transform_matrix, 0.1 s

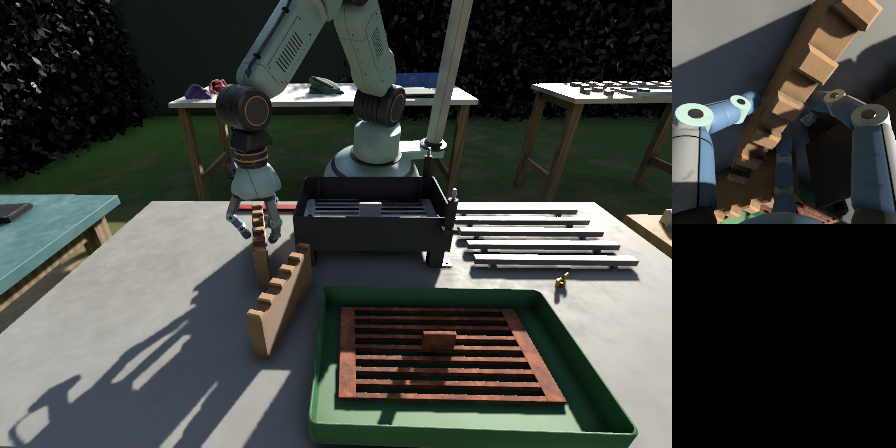R 358 -327 76, 0 1 -100, -12 99 1, 51, tips 0 -33 147, 29 17 147, -29 17 147. Base. Camera 996 -228 451, -86 8 -50, 10 99 -2
matrix: -0.992 -0.123 -0.005 0.358 -0.123 0.992 0.005 -0.327 0.004 0.006 -1.000 0.076; gripper: 0.051; thumb: 0.000 -0.033 0.147; index: 0.029 0.017 0.147; middle: -0.029 0.017 0.147
base: 0.000 0.000 0.000

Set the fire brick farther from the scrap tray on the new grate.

matrix: -0.992 -0.123 -0.004 0.358 -0.123 0.992 0.005 -0.327 0.003 0.005 -1.000 0.076; gripper: 0.044; thumb: 0.000 -0.027 0.147; index: 0.024 0.014 0.147; middle: -0.023 0.014 0.147
